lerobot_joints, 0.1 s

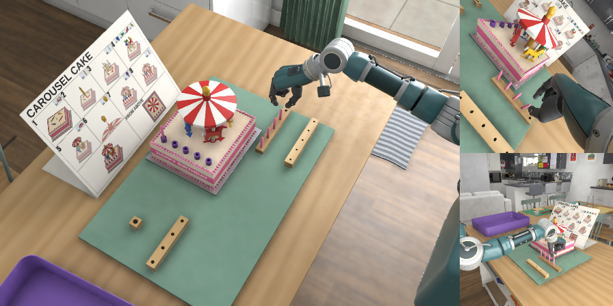R joints 14 46 -3 85 62 -60 -25, 560 -380 100, 6 2 -100, 94 35 6, 8, tips 15 31 124, 15 63 125, 6 43 74, -10 40 66, -21 39 59. Torso joints 786. Base. Camera 225 450 1143, 29 -48 -82, -86 -52 0
{"j1.pos": 13.6, "j2.pos": 46.1, "j3.pos": -3.3, "j4.pos": 85.0, "j5.pos": 61.9, "j6.pos": -60.0, "j7.pos": -25.1, "grip.pos": 8, "thumb_x.pos": 15.1, "thumb_y.pos": 30.5, "thumb_z.pos": 124.3, "index_x.pos": 15.3, "index_y.pos": 63.5, "index_z.pos": 125.5, "middle_x.pos": 6.1, "middle_y.pos": 43.4, "middle_z.pos": 74.1, "ring_x.pos": -10.2, "ring_y.pos": 40.0, "ring_z.pos": 66.1, "little_x.pos": -21.4, "little_y.pos": 39.2, "little_z.pos": 59.5, "t1.pos": 785.7, "forward.pos": 0.0, "left.pos": 0.0, "turn_left.pos": 0.0}

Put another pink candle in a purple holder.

{"j1.pos": 13.2, "j2.pos": 44.8, "j3.pos": -3.9, "j4.pos": 82.8, "j5.pos": 61.7, "j6.pos": -58.0, "j7.pos": -26.9, "grip.pos": 8, "thumb_x.pos": 15.6, "thumb_y.pos": 30.8, "thumb_z.pos": 124.3, "index_x.pos": 15.1, "index_y.pos": 63.3, "index_z.pos": 125.4, "middle_x.pos": 5.7, "middle_y.pos": 43.6, "middle_z.pos": 73.7, "ring_x.pos": -10.3, "ring_y.pos": 40.6, "ring_z.pos": 65.3, "little_x.pos": -20.8, "little_y.pos": 39.3, "little_z.pos": 58.9, "t1.pos": 785.7, "forward.pos": -0.1, "left.pos": 0.1, "turn_left.pos": 0.0}
